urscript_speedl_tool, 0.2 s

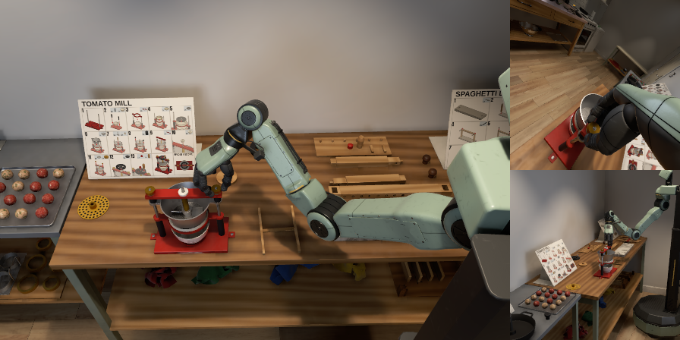R -130 906 812, 0 100 0, -96 0 -28, 22, tips 20 34 149, 31 73 150, 8 76 150, -13 48 80. Base. Camera 1948, -1 72 70, 100 2 0

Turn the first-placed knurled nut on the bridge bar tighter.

speedl(in_tool([0.000, 0.000, 0.000, 0.00, 0.00, 0.00]), a=5)
rq_move(239)
set_thumb([0.003, 0.037, -0.011])
set_index([-0.004, -0.001, -0.009])
set_middle([0.000, -0.013, -0.006])
set_ring([0.000, 0.000, 0.000])
set_base([0.000, 0.000, 0.00])
